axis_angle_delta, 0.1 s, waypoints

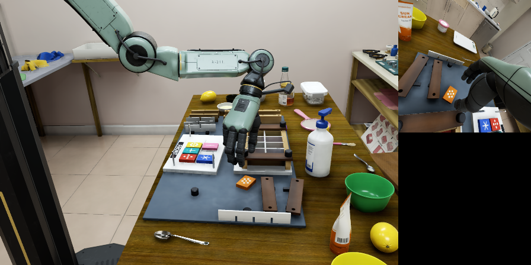R 560 -171 111, 0 1 -100, -72 -69 0, 61, tips 19 16 149, 31 96 150, 8 97 150, -13 48 80. Base. Camera 306 -961 577, 14 89 -43, 98 -19 -7

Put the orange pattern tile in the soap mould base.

position: 0.3 -1.0 -3.7; rotation: -0.16 -0.22 -0.96 2.4; gripper: 6.1; thumb: 0.0 0.0 0.0; index: 0.0 0.0 0.0; middle: 0.0 -0.1 0.0; ring: 0.0 0.0 0.0
base: 0.0 0.0 0.0
